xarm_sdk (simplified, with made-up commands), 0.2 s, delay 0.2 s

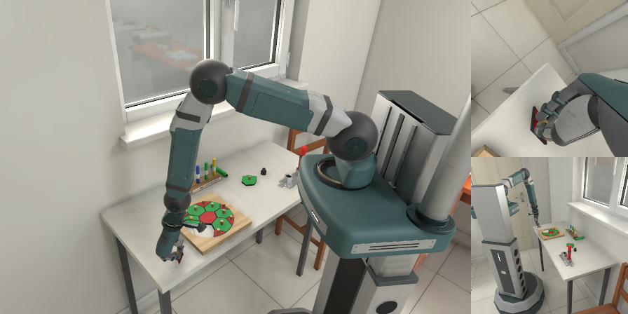R 482 -117 47, -29 -43 -86, 72 49 -49, 4, tips 15 36 125, 24 53 126, 7 57 126. Base. Camera 418 620 859, -13 -84 -52, -99 12 4
arm.set_servo_cartesian([482.0, -116.5, 47.2, -150.3, 9.6, 129.6])
arm.set_gripper_position(35)
arm.move_thumb(15.4, 35.8, 124.6)
arm.move_index(24.2, 52.7, 125.6)
arm.move_middle(7.0, 56.8, 125.7)
base.move(0.0, 0.0, 0.0)

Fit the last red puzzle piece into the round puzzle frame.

arm.set_servo_cartesian([480.7, -108.0, 42.5, -142.8, 2.3, 173.2])
arm.set_gripper_position(4)
arm.move_thumb(15.9, 40.9, 123.3)
arm.move_index(23.5, 50.2, 124.7)
arm.move_middle(6.7, 53.5, 124.3)
base.move(-0.1, 0.0, 0.0)
